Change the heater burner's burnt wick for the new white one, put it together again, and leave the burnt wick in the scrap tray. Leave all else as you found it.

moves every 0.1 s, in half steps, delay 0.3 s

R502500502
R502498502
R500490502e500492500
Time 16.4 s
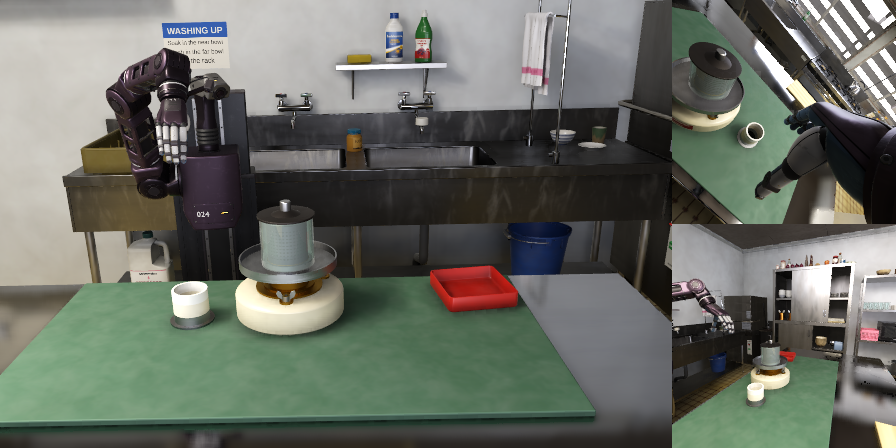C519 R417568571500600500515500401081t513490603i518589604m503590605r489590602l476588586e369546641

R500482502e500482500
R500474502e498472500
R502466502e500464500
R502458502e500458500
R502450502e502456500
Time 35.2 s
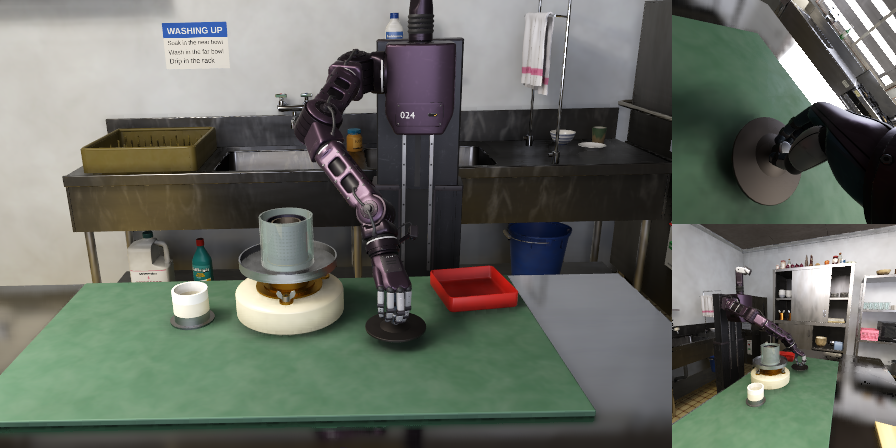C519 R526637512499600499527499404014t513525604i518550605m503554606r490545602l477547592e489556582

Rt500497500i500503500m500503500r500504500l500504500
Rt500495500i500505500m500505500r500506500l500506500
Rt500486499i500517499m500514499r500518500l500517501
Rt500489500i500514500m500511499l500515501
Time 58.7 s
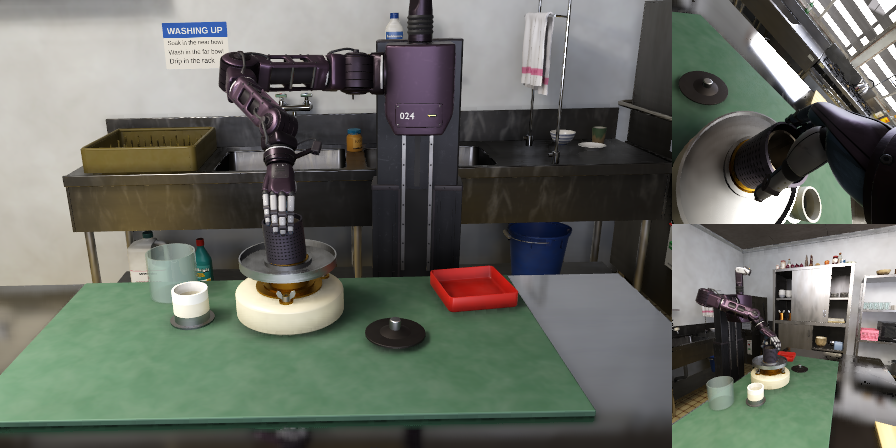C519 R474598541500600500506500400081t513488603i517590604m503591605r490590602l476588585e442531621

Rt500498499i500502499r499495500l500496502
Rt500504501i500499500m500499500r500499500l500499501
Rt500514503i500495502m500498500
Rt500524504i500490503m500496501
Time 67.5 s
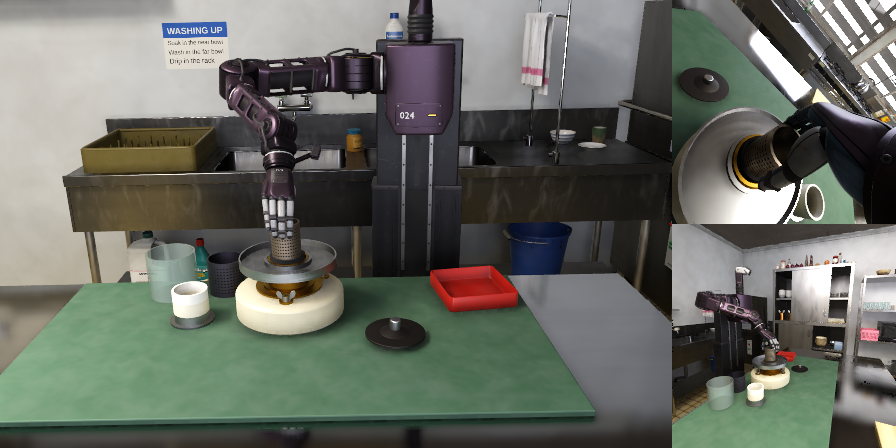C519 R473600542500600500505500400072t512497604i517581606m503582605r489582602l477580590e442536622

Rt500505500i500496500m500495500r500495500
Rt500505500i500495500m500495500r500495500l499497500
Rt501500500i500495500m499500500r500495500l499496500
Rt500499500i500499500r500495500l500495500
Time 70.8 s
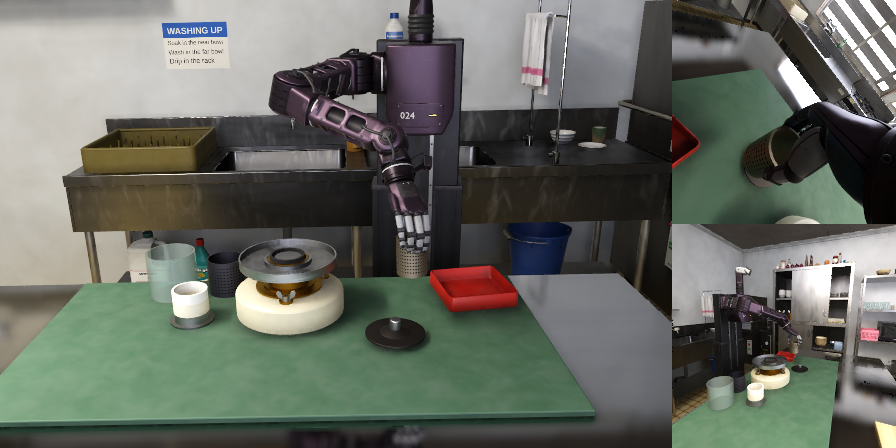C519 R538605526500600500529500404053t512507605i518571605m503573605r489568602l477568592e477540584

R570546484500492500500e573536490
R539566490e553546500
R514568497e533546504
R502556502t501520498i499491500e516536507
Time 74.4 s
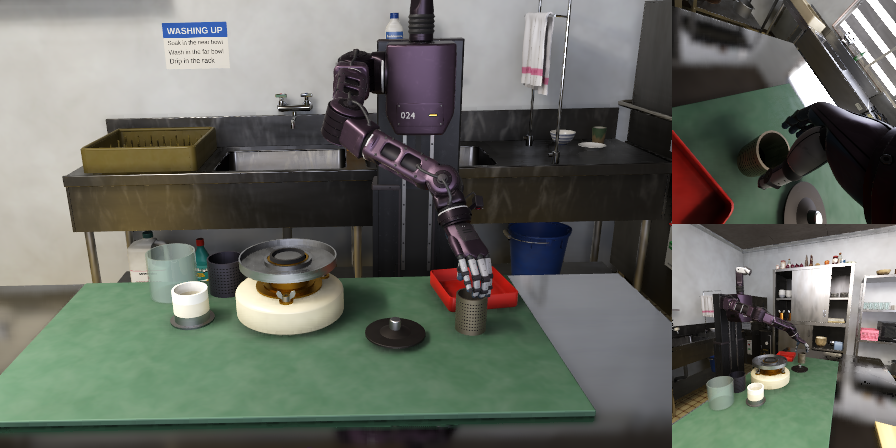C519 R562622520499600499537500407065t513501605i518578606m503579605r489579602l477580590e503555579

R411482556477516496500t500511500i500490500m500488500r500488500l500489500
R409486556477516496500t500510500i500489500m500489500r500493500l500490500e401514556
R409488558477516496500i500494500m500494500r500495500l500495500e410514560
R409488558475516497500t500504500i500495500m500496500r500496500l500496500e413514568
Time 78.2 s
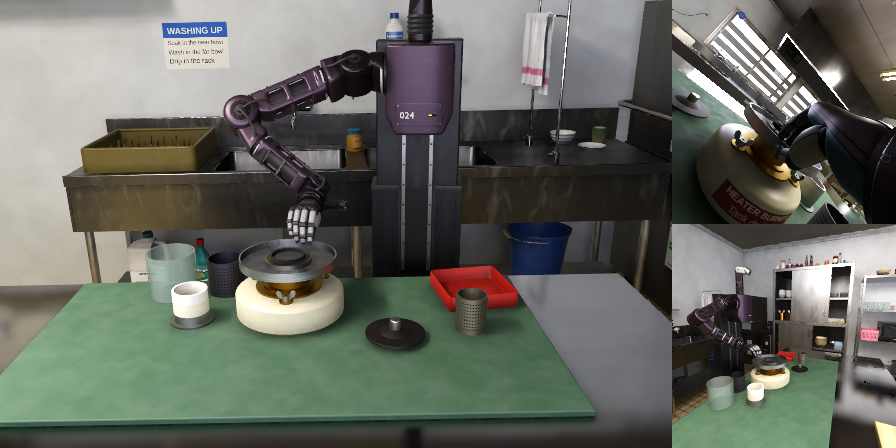C519 R482618566492574433491433426000t514539600i517552605m503550604r489551602l477552592e441559637

Rt505531481i499479492m500490496r501493497
Rt505529480i499479490m500491495r501493497
Rt504526483i499478490m500490495r501493497l500498500
Rt503524484m501489495
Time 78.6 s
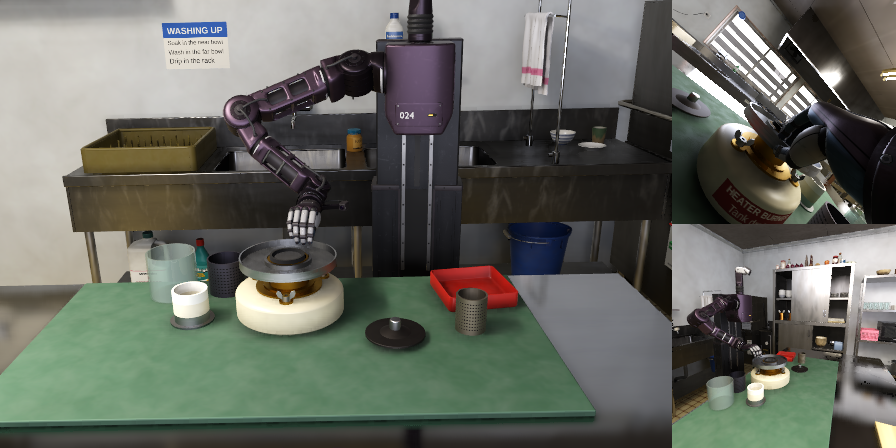C519 R482618566492574433491433426000t514539601i518552605m504549604r489549603l477549592e441559637

Rl500497499
hold
hold
hold
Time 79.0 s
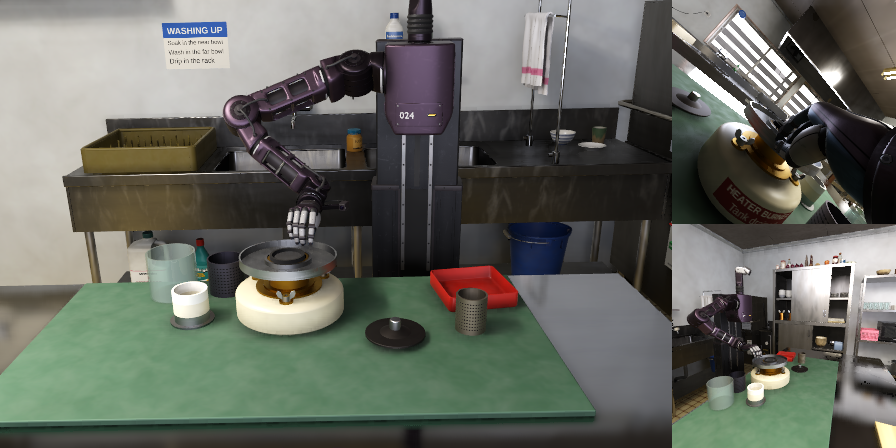C519 R482618566492575434491433426000t515541600i519551605m503548605r490548602l477548592e441559637

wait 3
R503486504
R503474504t501523484i497478489l501498499
R503464504
R503458504
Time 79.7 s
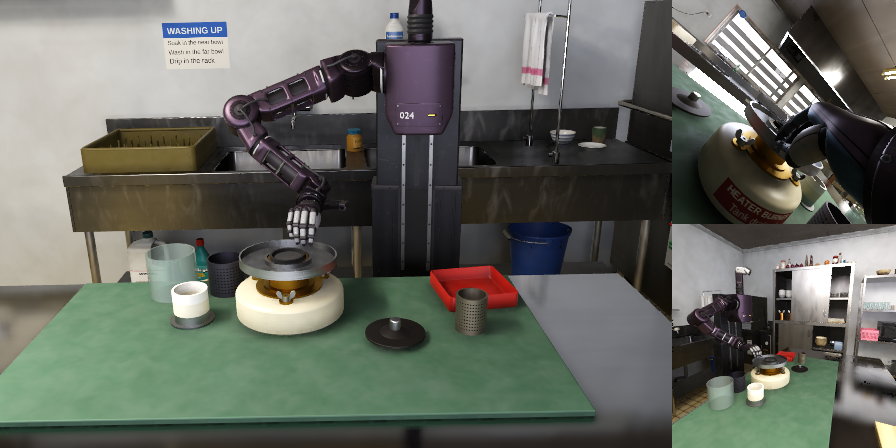C519 R482618566493575434491434426000t515541600i519551605m504547605r490547602l477547592e441559637

R505452503t500523485m500490494r501493497l501498500
R505452505
R505466505i498477488m501489493l500501500
R502486502i498480490r501492496
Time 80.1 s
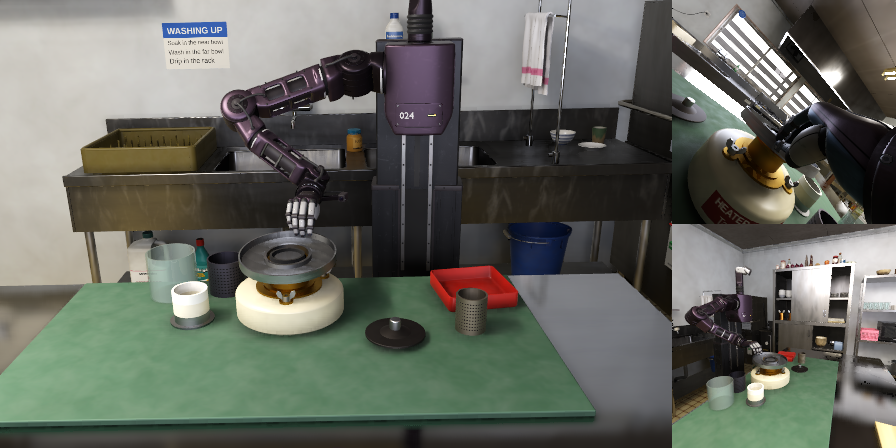C519 R482612566493575435491434425000t516541600i519552605m504548605r490548603l478546591e439556639

hold
hold
hold
R506474499496500503500t499523485l500503501
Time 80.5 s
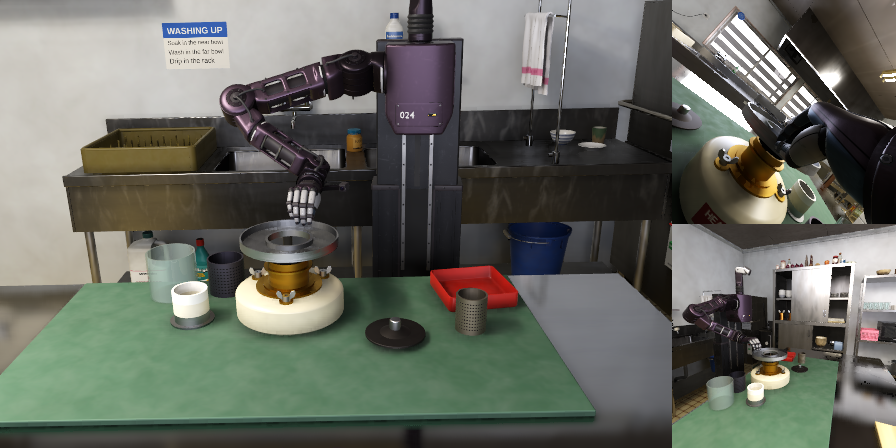C519 R482607567493575434491434426000t515541600i516549605m504547605r490548603l478546591e438553641

R513454493
R535452479498494500500
R560470464500488500500t499522486r500495498e509502453
R576498451502484500500i501479490r500498499
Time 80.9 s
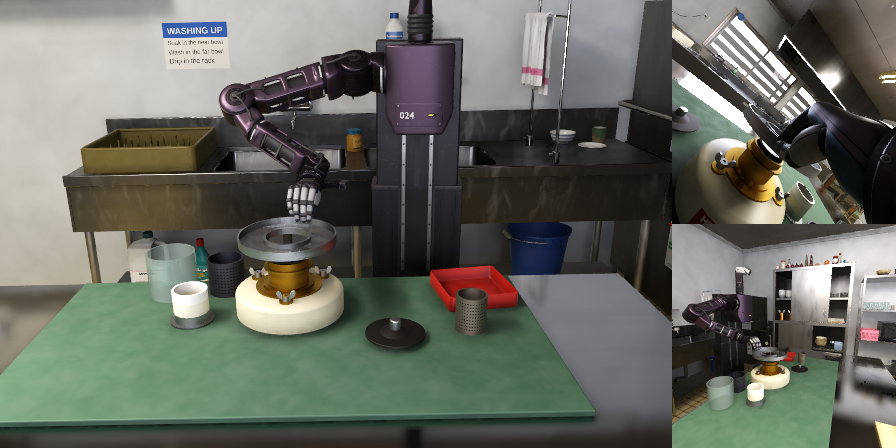C519 R483604566492574433492433426000t515541600i516550605m504547605r490547602l478547591e438553641

R583524443502484500500
R585536445500484500500
R585538447500484502500
R583536447500482502500e549532427
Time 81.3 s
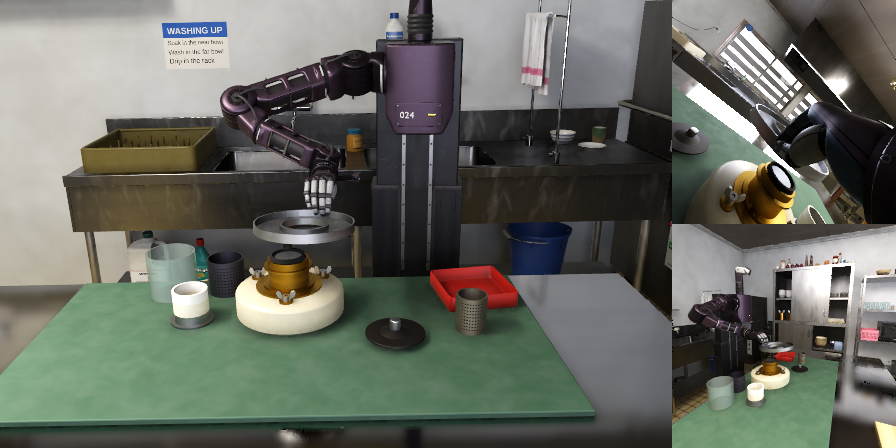C519 R495600558498575434498434425000t516541600i516550605m504546604r490545601l478548591e440553633

R583538447502482500500e554528430
R585538447502484500500t497522486i499480490r500495498e558528434
R578540452502484500500e558528444
R555556467500488500500
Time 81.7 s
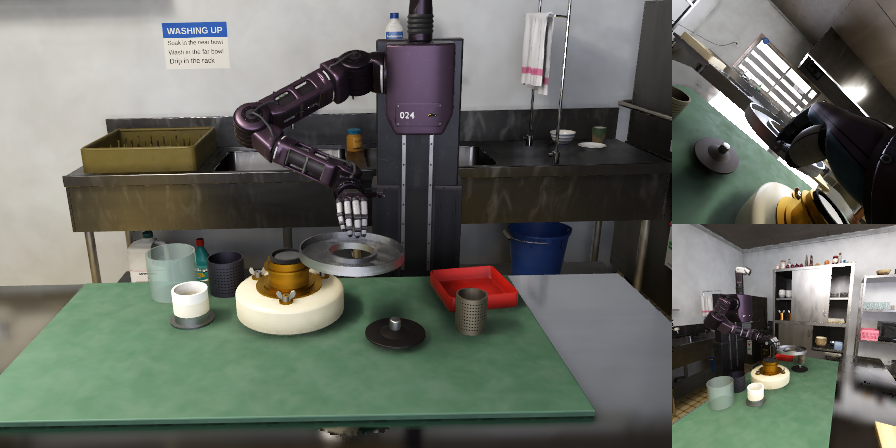C519 R512608546506576435507435424000t516540600i517549605m505547604r490547602l478548591e449562617

R528570484
R510568498
R503554504r501493497l500499500
R501532504
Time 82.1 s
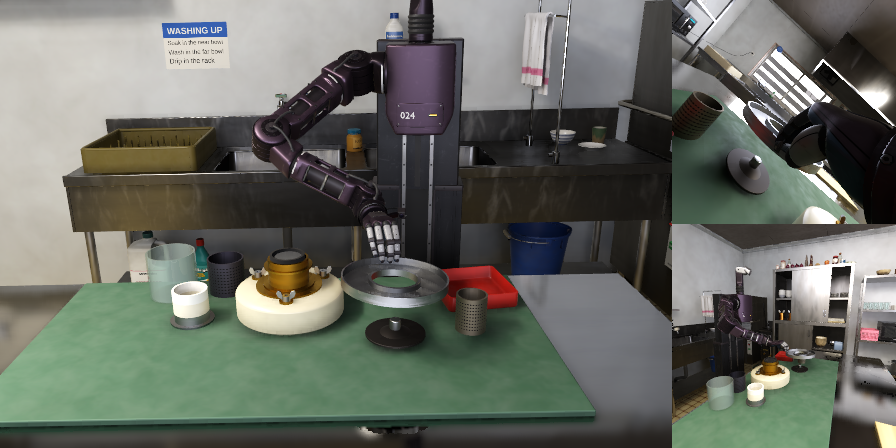C519 R526619537512577438514437424000t515540601i518549605m505547604r489547602l478548591e461568605

Re504502497
hold
Rt496522486l501499500
hold
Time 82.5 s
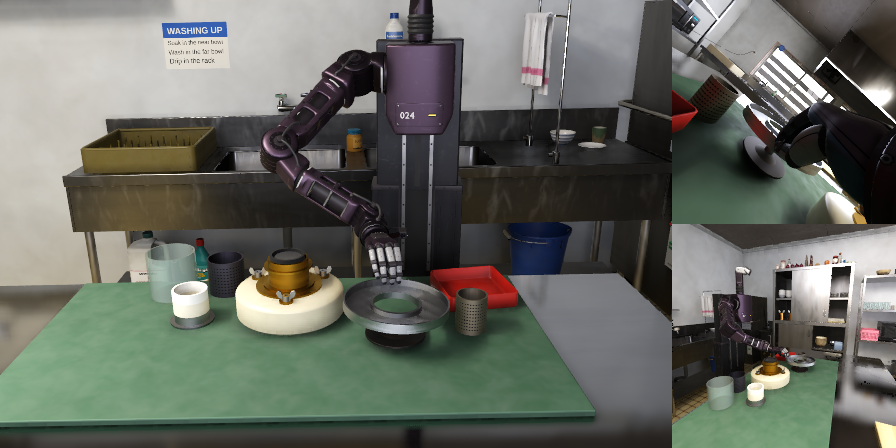C519 R527629537512577438514437424000t515540601i518549605m505547604r489547602l478548591e465575606

hold
hold
R501498504
hold
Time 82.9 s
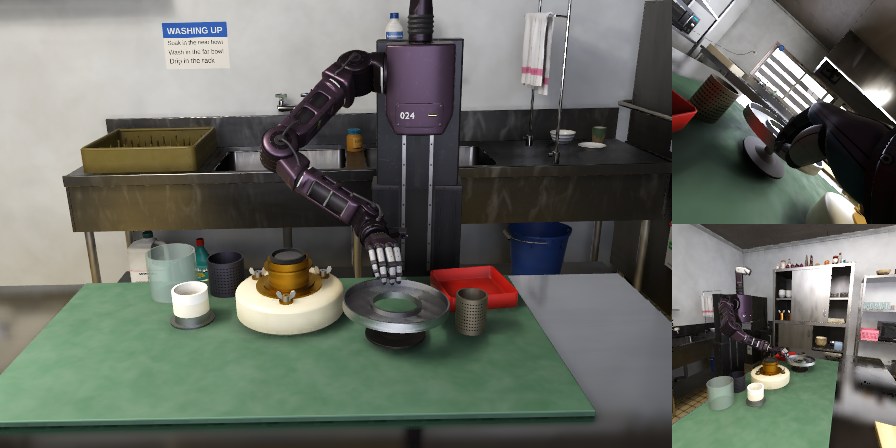C519 R527629537512577438514436424000t515540601i518549605m505547604r489547602l478548592e465574605

Rt495522487
hold
hold
R503516504
R505536505
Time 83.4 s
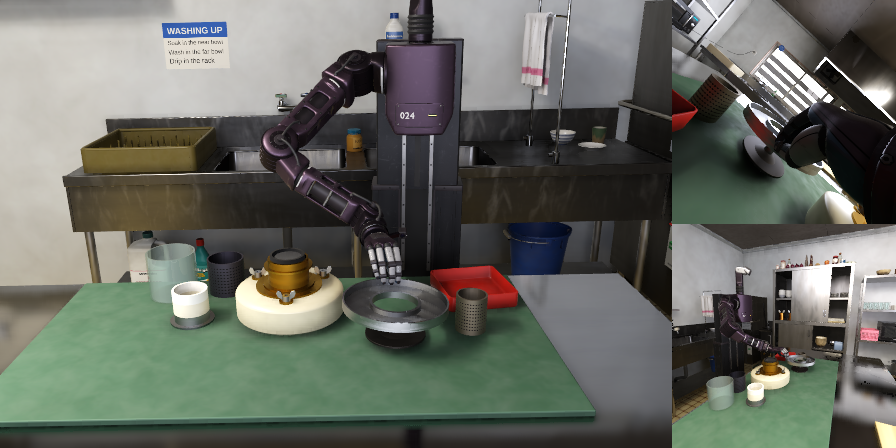C519 R527629537512577438514437424000t515540601i518549605m505547604r489547602l478547592e465574605

R503546506494500499500
R503546504489500498500
R503538504492500500500
R503530504t497517491i499485493m500492495r501495498
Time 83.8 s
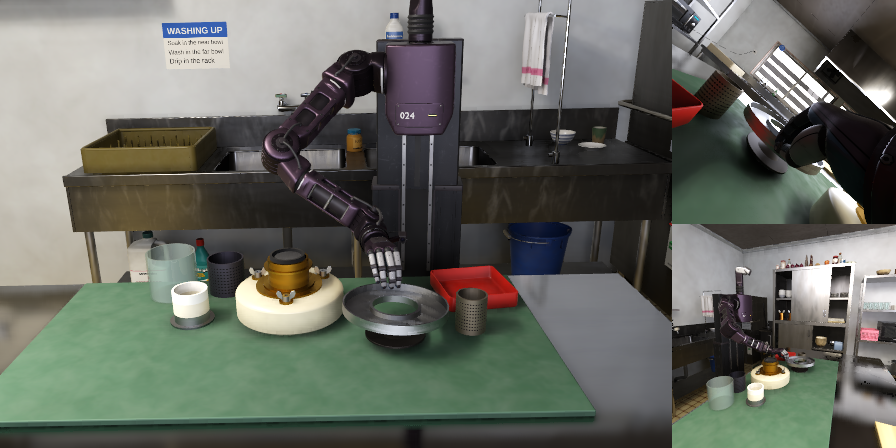C519 R527633538512577438514437424000t515540601i518549605m505547604r489547602l478547592e467577606

Rt498506497i500495498m500497498r500498499
Rt500499500i500501500m500501500r500501500l500501500
Rt500497500i500503500m500503500r500503500l500504500
Rt499494501i500504500m500505500r500505500l500506500
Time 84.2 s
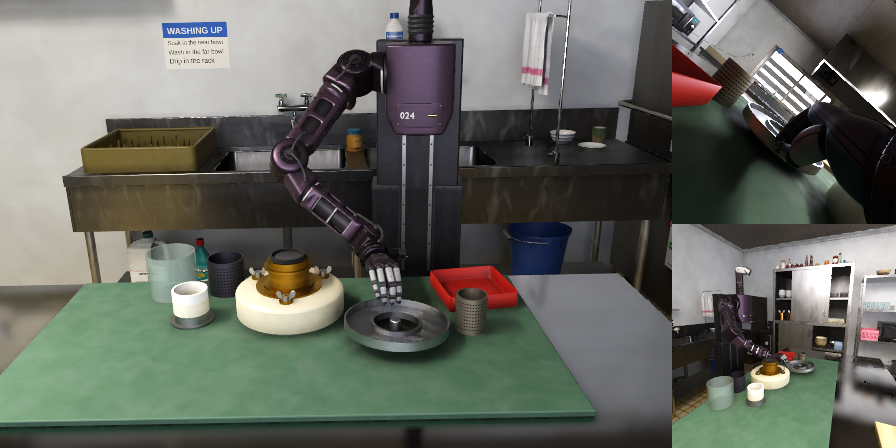C519 R527641538513575435514433427000t515540601i518549605m505547604r489547602l478547592e471583608

Rt498487503i500506500m499507500r500510500l499509500
Rt497484503i499506500r500507500
Rt498489502i499502500m499503500
Rt499495501i500499500r500500499l499502500
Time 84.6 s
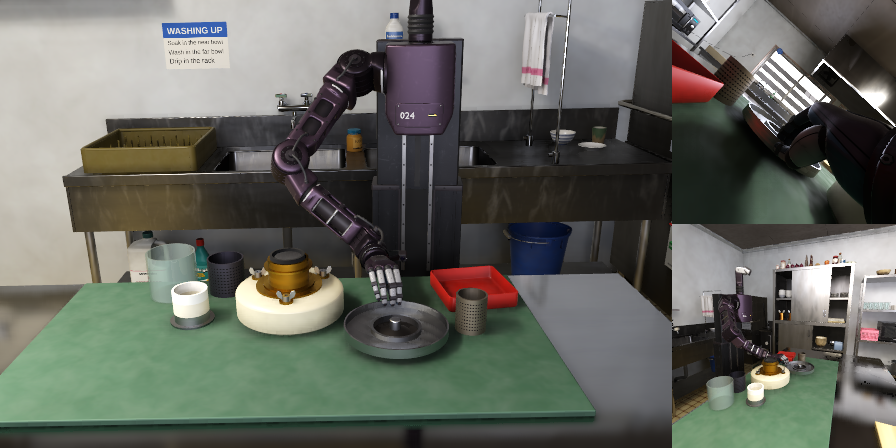C519 R527642538513574434514433427002t515537601i518553605m505551605r489550603l479551591e471583608

hold
hold
R502484500e493486493
R502466500e484476493
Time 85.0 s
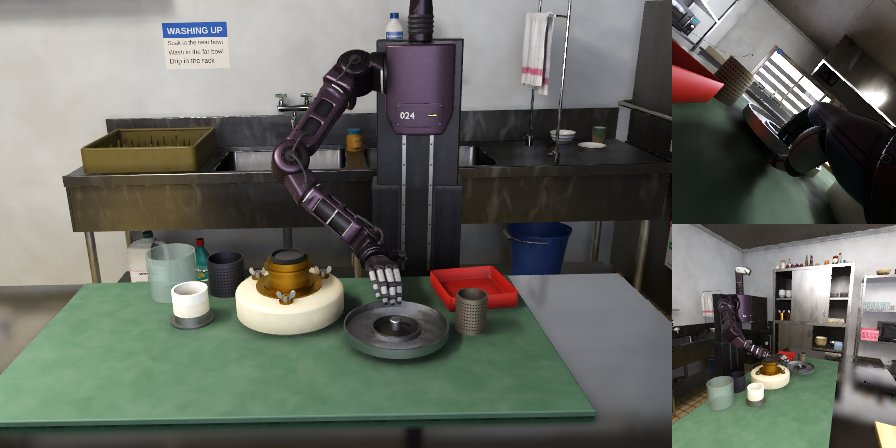C519 R527642538513574434514433427020t513524604i518557605m504556605r489556602l477558592e471583608

R500448502t500499500e476470494
R500438502
R502442502
R502456500
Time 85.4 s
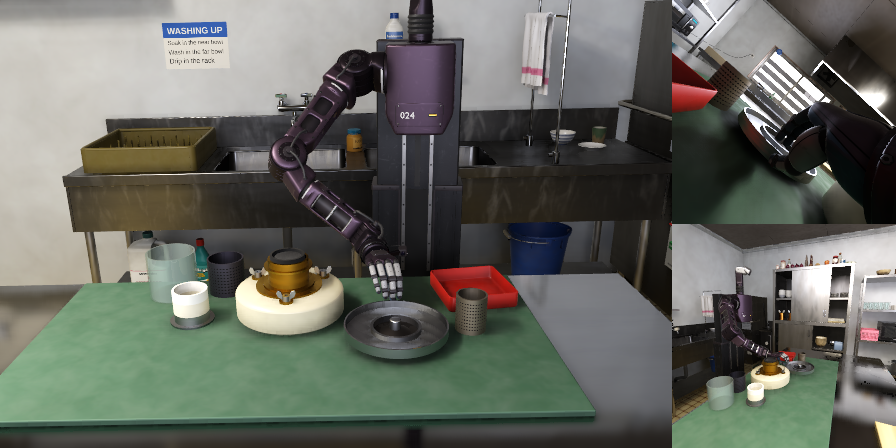C519 R527637538513574434514433427020t513524604i518556605m504556605r489556602l477558592e470581607

R502476500
hold
hold
hold
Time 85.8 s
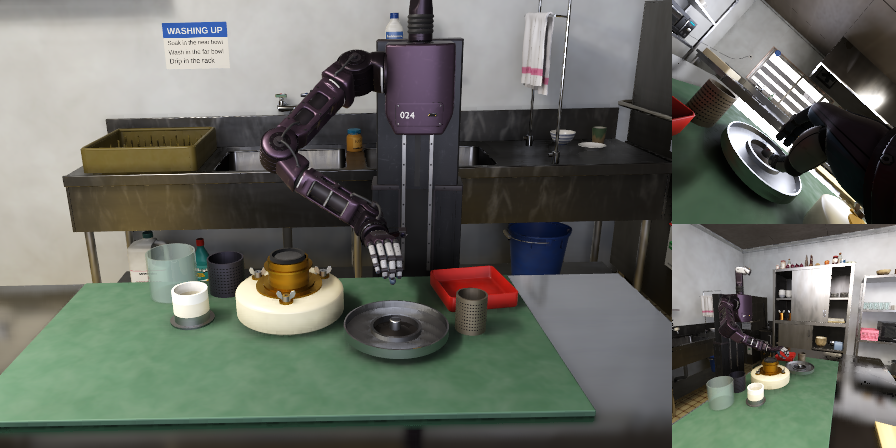C519 R527627538512574434514433427021t513523604i518556605m504556605r489556602l477558592e465575607

Ri500501501m500499500
R502498502t500492502i499510502m500492495r501496498l500499500
Rt500480502i497521502m501483481r501483487l503489496
Rt500472500i496528499m501482467r502478472l506476482
Rt500474497i496523496m502489466r502483460l506476466
Rm501498479l502486467
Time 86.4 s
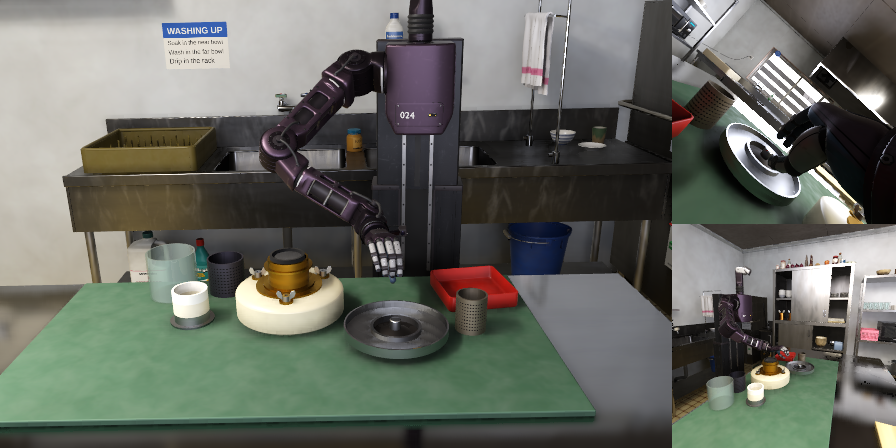C519 R527626538513574434514433427025t513519605i518561607m504551602r490554601l477557592e465575607

Rm500499491r500500482l500498476
Rm500500496
Rm500500497l500501497
R502498500t500507501i499497500r500500499l500500499
